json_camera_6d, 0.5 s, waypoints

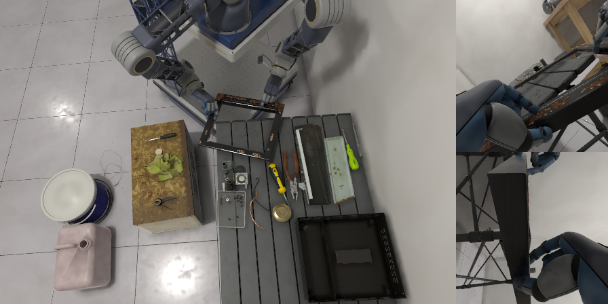R -69 -139 1170, 12 95 28, 78 8 -62, 9, tips 13 26 104, 15 59 105, 6 37 54, -8 34 48. L 136 -195 1167, -31 69 65, 19 -63 76, 14, tips 12 -21 104, 12 -58 106, 6 -38 53, -9 -36 47. Camera 1507, -5 -39 -92
{"right": {"position": [-0.069, -0.139, 1.170], "rotation": [0.618, -0.288, 0.731, 0.777, 0.085, -0.624], "gripper": 0.009, "thumb": [0.013, 0.026, 0.104], "index": [0.015, 0.059, 0.105], "middle": [0.006, 0.037, 0.054], "ring": [-0.008, 0.034, 0.048]}, "left": {"position": [0.136, -0.195, 1.167], "rotation": [-0.932, -0.358, -0.062, 0.190, -0.627, 0.756], "gripper": 0.014, "thumb": [0.012, -0.021, 0.104], "index": [0.012, -0.058, 0.106], "middle": [0.006, -0.038, 0.053], "ring": [-0.009, -0.036, 0.047]}}

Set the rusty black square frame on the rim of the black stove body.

{"right": {"position": [-0.068, -0.145, 1.153], "rotation": [0.568, -0.314, 0.761, 0.820, 0.136, -0.556], "gripper": 0.000, "thumb": [0.017, 0.055, 0.091], "index": [0.017, 0.031, 0.093], "middle": [0.006, 0.038, 0.053], "ring": [-0.008, 0.035, 0.048]}, "left": {"position": [0.135, -0.195, 1.163], "rotation": [-0.914, -0.375, -0.152, 0.149, -0.661, 0.736], "gripper": 0.000, "thumb": [0.014, -0.035, 0.100], "index": [0.015, -0.043, 0.102], "middle": [0.006, -0.038, 0.053], "ring": [-0.009, -0.036, 0.048]}}
